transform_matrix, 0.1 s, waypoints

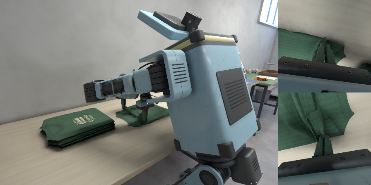R 558 83 47, 1 -1 -100, 0 100 -1, 3. L 318 83 46, 0 -1 -100, 1 100 -1, 4. Base. Camera -354 689 484, 74 -61 -29, -63 -77 2
right matrix: -1.000 0.004 0.007 0.558 0.004 1.000 -0.007 0.083 -0.007 -0.007 -1.000 0.047; gripper: 0.003
left matrix: -1.000 0.011 -0.003 0.318 0.011 1.000 -0.009 0.083 0.003 -0.009 -1.000 0.046; gripper: 0.004
base: 0.000 0.000 0.000

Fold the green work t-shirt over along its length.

right matrix: -1.000 0.004 0.003 0.558 0.004 1.000 -0.007 0.090 -0.003 -0.007 -1.000 0.041; gripper: 0.002
left matrix: -1.000 0.012 0.000 0.317 0.012 1.000 -0.003 0.089 0.000 -0.003 -1.000 0.040; gripper: 0.003
